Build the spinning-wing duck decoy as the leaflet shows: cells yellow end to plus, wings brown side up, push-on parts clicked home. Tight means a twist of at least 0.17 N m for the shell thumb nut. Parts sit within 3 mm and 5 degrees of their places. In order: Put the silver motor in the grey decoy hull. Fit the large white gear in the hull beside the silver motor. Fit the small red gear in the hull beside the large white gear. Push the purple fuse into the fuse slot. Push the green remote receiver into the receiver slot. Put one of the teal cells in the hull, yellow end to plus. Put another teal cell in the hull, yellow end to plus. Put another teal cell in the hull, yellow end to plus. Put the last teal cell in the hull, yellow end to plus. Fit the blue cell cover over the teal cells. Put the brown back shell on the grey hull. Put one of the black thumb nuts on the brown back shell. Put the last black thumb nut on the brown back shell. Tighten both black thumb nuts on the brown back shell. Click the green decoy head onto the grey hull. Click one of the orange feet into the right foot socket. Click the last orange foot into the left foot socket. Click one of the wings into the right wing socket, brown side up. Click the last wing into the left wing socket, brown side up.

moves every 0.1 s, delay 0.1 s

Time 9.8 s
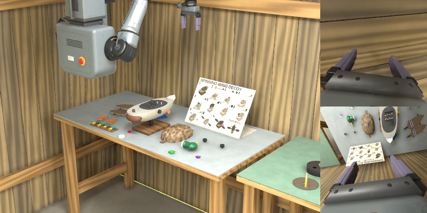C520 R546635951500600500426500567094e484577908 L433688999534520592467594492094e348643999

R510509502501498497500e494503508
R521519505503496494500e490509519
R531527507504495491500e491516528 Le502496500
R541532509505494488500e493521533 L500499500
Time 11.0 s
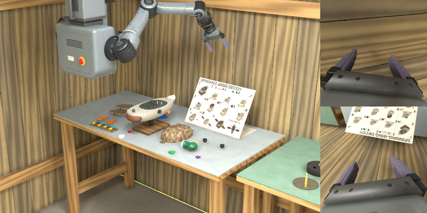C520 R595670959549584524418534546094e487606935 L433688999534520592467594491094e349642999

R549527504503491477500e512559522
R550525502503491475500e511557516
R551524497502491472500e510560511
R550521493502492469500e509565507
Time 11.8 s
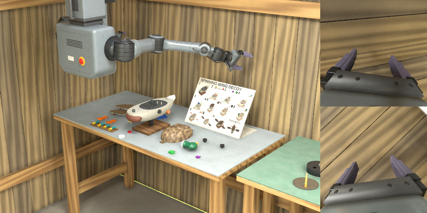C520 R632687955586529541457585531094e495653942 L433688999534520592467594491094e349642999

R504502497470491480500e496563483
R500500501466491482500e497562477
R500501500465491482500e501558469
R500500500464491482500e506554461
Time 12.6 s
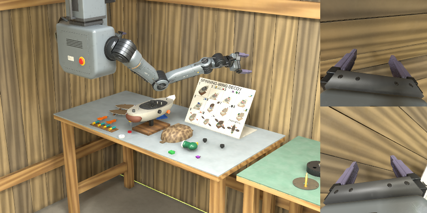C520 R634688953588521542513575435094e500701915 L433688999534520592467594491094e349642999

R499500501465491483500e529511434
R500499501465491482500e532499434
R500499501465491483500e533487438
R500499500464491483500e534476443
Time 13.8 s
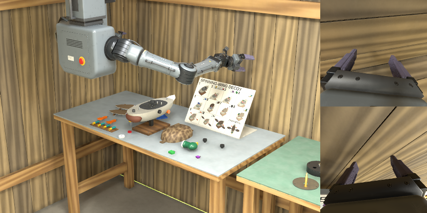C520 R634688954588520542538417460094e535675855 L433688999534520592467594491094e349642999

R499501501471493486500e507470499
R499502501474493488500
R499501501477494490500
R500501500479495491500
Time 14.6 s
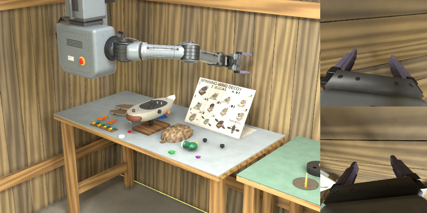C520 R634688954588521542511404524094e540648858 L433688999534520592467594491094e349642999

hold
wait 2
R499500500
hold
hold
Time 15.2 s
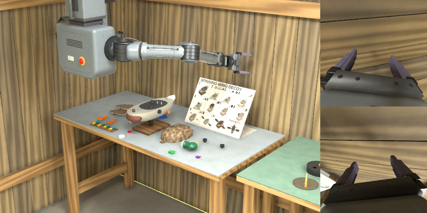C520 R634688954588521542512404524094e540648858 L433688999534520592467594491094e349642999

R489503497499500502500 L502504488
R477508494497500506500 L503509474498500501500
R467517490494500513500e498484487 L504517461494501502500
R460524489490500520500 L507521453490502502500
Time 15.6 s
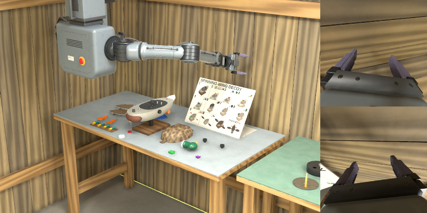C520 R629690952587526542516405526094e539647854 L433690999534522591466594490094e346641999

R458526487488500525500 L508525449486503502500
R458527487487500527500 L507526449484503503460
R459527487486501528500 L506527449482504503460e494497499
R459526487486501528500 L507528448481505503460e498496500
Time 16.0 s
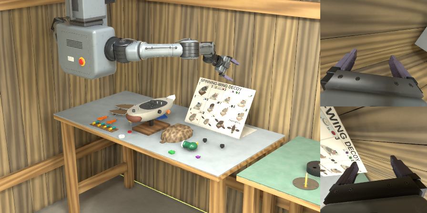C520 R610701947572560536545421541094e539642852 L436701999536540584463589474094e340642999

R459525488486500528500 L507528448479505503500
R458525487486500529500 L507529446478505504460
R456525486486501529500 L506528446478505504500
R455526486486501528500e501497529 L506529446477505504500
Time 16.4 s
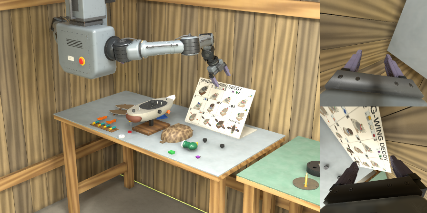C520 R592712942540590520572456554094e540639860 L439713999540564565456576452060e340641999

R454527487488500525500e500493528 L506529445476506503500
R457525488490500521500e499491520 L507527445476506503500
R468521490493500513500e499494512 L506527444477506503500
R482515495e499497503 L506527444477506502500
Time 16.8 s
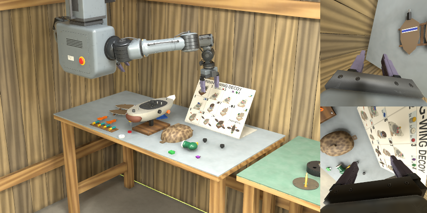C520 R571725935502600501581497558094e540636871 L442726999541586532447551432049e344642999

R491508497499500502500e500501499 L506527444477506502500
R497502499e500500499 L506525445478506502500
Re500500499 L507524446480505501500
L506525445481505501500
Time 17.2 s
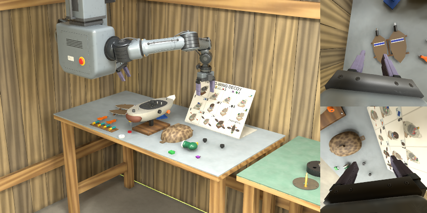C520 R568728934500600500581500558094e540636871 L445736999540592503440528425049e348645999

L506524446482505500500
L506523448484504500500
L505524448487504500500e517515501
L506524449490503500500
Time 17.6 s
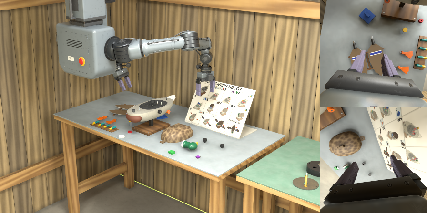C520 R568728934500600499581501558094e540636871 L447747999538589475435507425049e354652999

L506524450
L506525451
L506525452
L506525452
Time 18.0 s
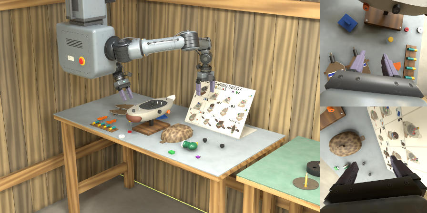C520 R568728934500600499581501558094e540636871 L450758990537587467433500426049e362660999

L506525452
L505524455
L504520466
L502514478
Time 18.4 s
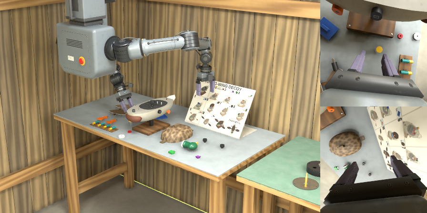C520 R568728934500600499581501558094e540635871 L453769969537587467433500426049e373672999

L501507490
hold
L500500501
hold
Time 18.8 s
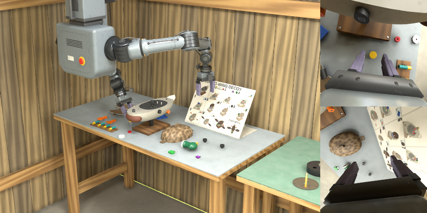C520 R568728934500600500581501558094e540635871 L453773963537587467433500426049e376676999

hold
L500500500
hold
R501500499
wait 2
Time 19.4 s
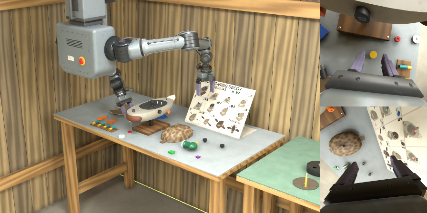C520 R568728934500600500581501558094e540636871 L453773963537587467433500426049e376676999

hold
L503513496
L506524493499500500500e513513493
L505522493e512512493
L503514497
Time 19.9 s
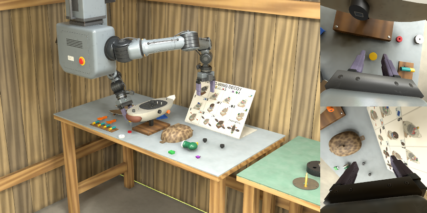C520 R568728934500600499581501558094e540636871 L454778961537586466433500426049e379679999

L501508498
L501504499
L500502500
hold
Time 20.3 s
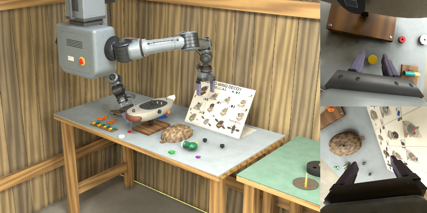C520 R568728934500600500581501558094e540636871 L456783960537586466433500426049e381682999

hold
L501500500500500500460
L501500500500500500460
L500500500500500500460
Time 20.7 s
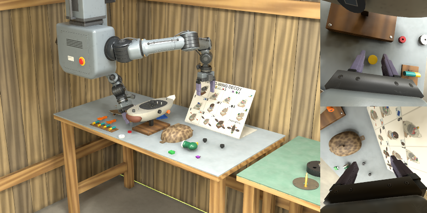C520 R568728934500600500581501558094e540636871 L456783960537586466433500426049e381682999

L499500501500500500460
L500500501500500500467
L500500500
hold
hold
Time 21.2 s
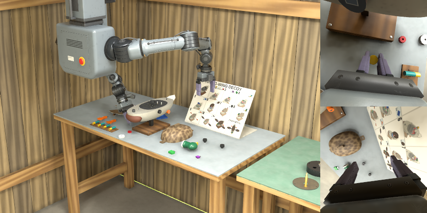C520 R568728934500600500581501558094e540636871 L455783960537586466433500426025e381682999

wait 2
L500496500
L499491501
L495484507
L492477512
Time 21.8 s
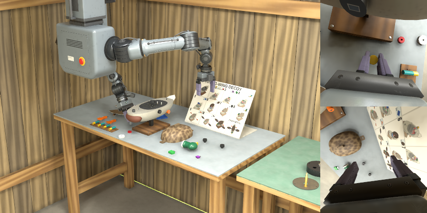C520 R568728934500600500581501558094e540636871 L454779961537586466433500426025e379679999

L497464516
L506453516
L516449514
L524451510
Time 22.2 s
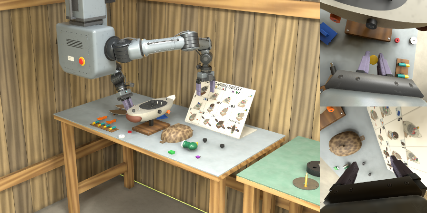C520 R568728934500600500581501558094e540636871 L456760968537586466433500426025e375668999

L531453506
L535456502e526473500
L540461498e533476496
L543468494500499500500e536483492
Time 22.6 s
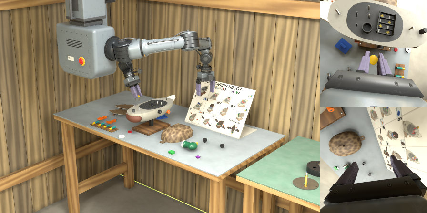C520 R568728934500600500581500558094e540636871 L472741970537586466433500426025e386656999

L545482486e541491487
L544497479
L531508480
L515512486
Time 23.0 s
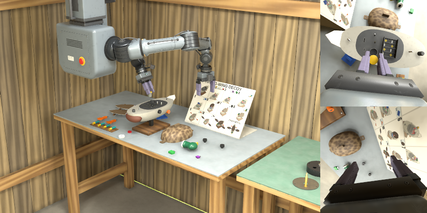C520 R568728934500600499581501558094e540636871 L488737963537587466433499426025e401655999

L505509493
L501503498
hold
hold
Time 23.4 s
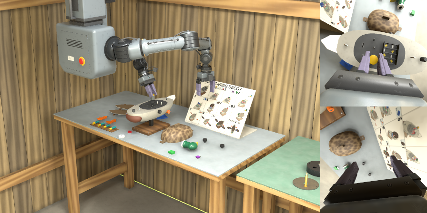C520 R568728934500600500581501558094e540636871 L491740960537586466433500425025e406657999

L500502499500501500500
L500504499
L499504499
L499504500
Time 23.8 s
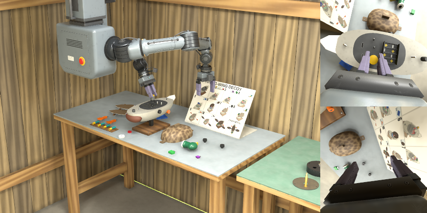C520 R568728934500600500581501558094e540636871 L490741960537586466433500426025e406658999

L500506500
L500508500
L500509500
L499509500
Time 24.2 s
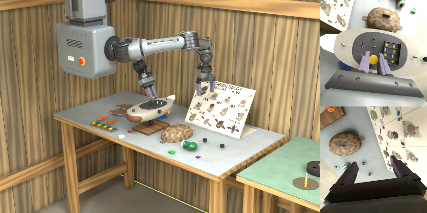C520 R568728934500600500581501558094e540636871 L490745960537586466433500426025e406660999

L499505500
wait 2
L499503500500500500510
L499503500500500500507
hold
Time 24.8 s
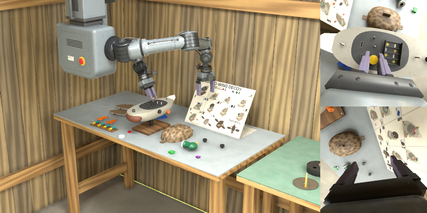C520 R568728934500600500581500558094e540636871 L491745960538586466433500426025e406660999

hold
hold
hold
L499495500
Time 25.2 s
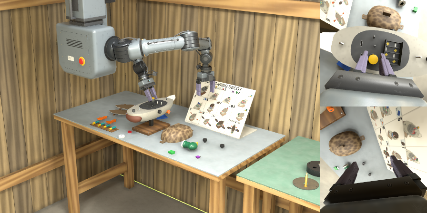C520 R568728934500600500581500558094e540636871 L490746960537586466433500426032e406661999

L497486502
L496480504
L496479504
L493483505499499501500
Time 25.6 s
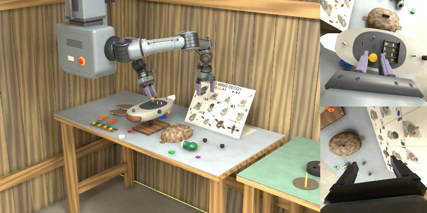C520 R568728934500600500581500558094e540636871 L489741961538586466433500426032e404658999

L487489508498496503500
L479497506494490506500
L470505501489481511500
L466510497486475514524
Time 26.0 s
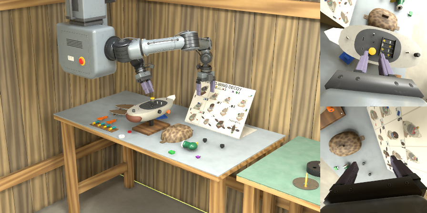C520 R568728934500600500581500558094e540636871 L482736964536586464442490419032e396657999

L468511495486474515500
L470512494487474516500
L473511493487474517500e484510503
L475511493488474517500
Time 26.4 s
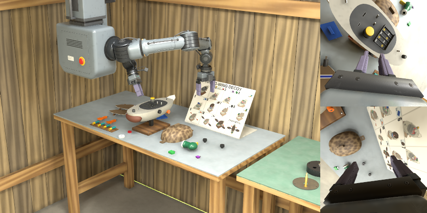C520 R568728934500600500581501558094e540636871 L469741962531586460478466409036e388662999

L476511493489473517500
L476511493490473517500
L477511492492473517500
L478512492493472517500
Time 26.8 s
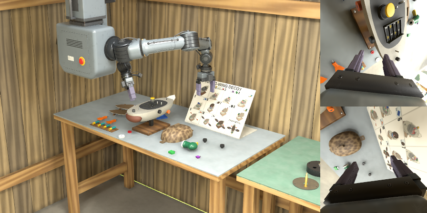C520 R568728934500600500581501558094e540636871 L457746958525587457532451419056e381669999

L479511492493472517500
L479511492494471516500
L480512491495471516500
L481512490496470515500e496510497
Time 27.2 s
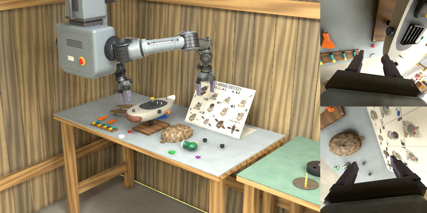C520 R568728934500600500581501558094e540636871 L447751954522588459574458448056e376675999

L482512490497470514500e495510498
L482513489497469513500e495513496
L482513488498469512500
L483513488498469510500
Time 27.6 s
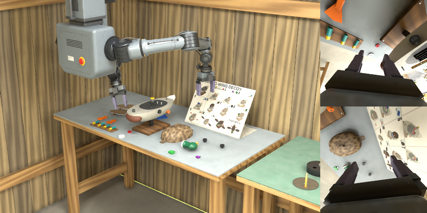C520 R568728934500600500581501558094e540636871 L440756950521591463595472485056e375678999

L486513487499468509500
L487514485499467508500
L489514483499467506500
L490514482499467505500e506522486
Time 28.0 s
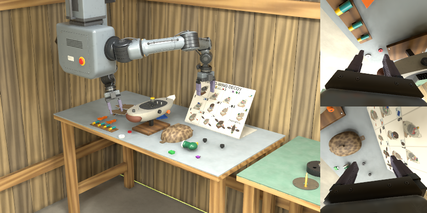C520 R568728934500600500581501558094e540636871 L434762944524593472593486534056e374687999

L493514480499467504500
L497514479499467503500
L500514477498467501500
L506513475498466500500
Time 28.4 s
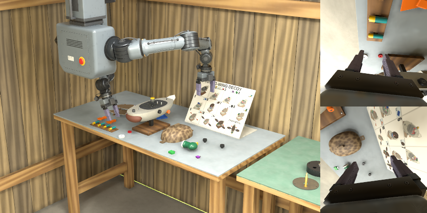C520 R568728934500600499581501558094e540636871 L430769935530594486561493579056e378702999

L510512474497466499500
L516510472496467498500e503537454
L519510471496468498500e502533453
L521507472496475498500e506522462
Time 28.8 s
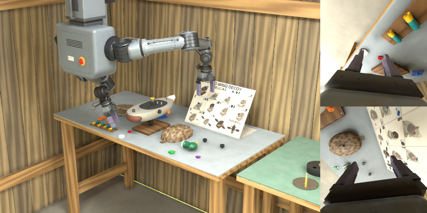C520 R568728934500600500581501558094e540636871 L435774924535594496520496598056e379715999

L518505479498487498500e511511476
R500500501 L513502488499496499500e511504489
hold
L501500500500500500500
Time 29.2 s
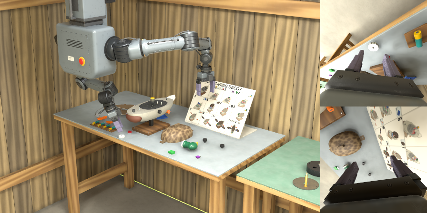C520 R568728934500600499581501558094e540636871 L442776915537593501495500600056e382721986

hold
hold
L503512499
L506524499
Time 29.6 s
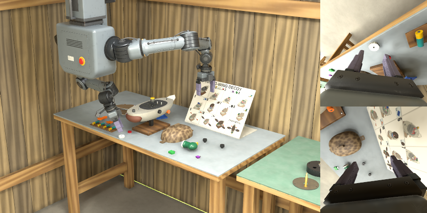C520 R568728934500600500581501558094e540636871 L443777914537593501495500600056e387719988

L507523502500500499500
L503516501
L501509500
L501504500
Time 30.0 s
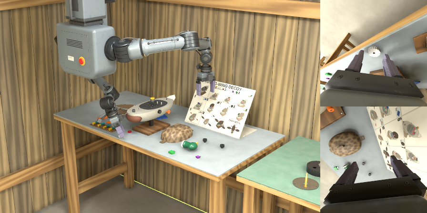C520 R568728934500600500581501558094e540636871 L445786915538593502495500600056e397713992

hold
hold
L500500500500500500460
L500500500500500500460
L500500500500500500460
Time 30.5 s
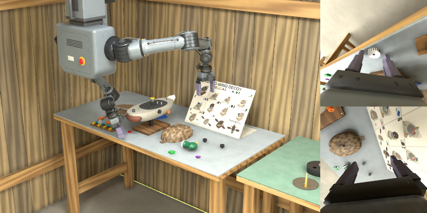C520 R568728934500600500581501558094e540636871 L445786915538593501495500600056e397712993

L500500500500500500460
L500500500500500500463
hold
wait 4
L500496500
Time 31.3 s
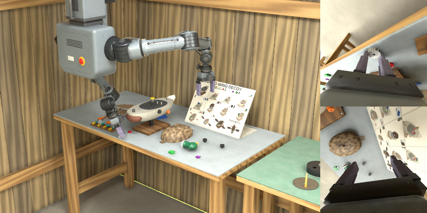C520 R568728934500600500581501558094e540636871 L445786915538593501495500600033e397712993

L498492500
L489489503
L479485507499500500500e485500512
L473475512496502498500e483489526
